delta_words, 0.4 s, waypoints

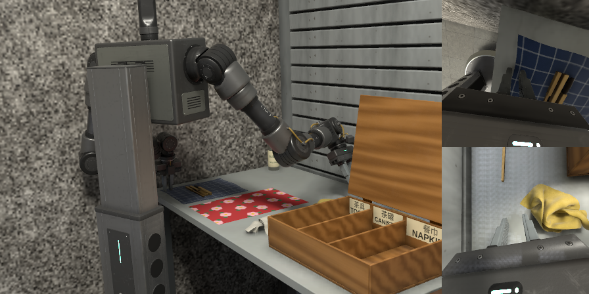R 463 539 1847, 33 85 -40, -77 -1 -64, 30. L -261 612 2112, -7 99 12, 87 0 48, 16. Base. Camera 639, -1 21 98, 100 6 0

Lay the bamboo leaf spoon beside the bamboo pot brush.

R right 85 down 22 near 61 cw 11 L right 0 B500500500
